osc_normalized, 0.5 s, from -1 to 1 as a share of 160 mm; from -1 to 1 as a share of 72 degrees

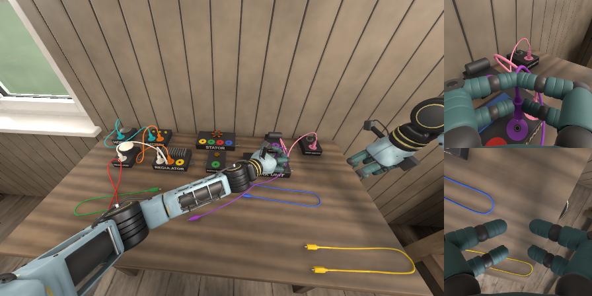R 483 -375 147, 17 6 -98, 34 -94 0, 22, tips 19 -19 109, 19 20 109, -19 19 109, -19 -20 109. L 591 -169 102, 69 -71 -14, -72 -70 -1, 0, tips 19 3 107, 19 -6 107, -19 -11 106, -19 11 106. Base. Camera 137 5 528, 73 6 -68, 8 -100 0

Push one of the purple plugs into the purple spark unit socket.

[0.000, 0.000, 0.000, 0.000, 0.000, 0.000, 0.60, 0.000, 0.000, 0.000, 0.000, 0.000, 0.000, 0.000, 0.000, 0.000, 0.000, 0.000, 0.000, 0.003, 0.005, -0.071, 0.001, -0.006, 0.000, 1.00, 0.000, 0.000, 0.000, 0.000, 0.000, 0.000, 0.000, 0.000, 0.000, 0.000, 0.000, 0.000, 0.000, 0.000, 0.000]
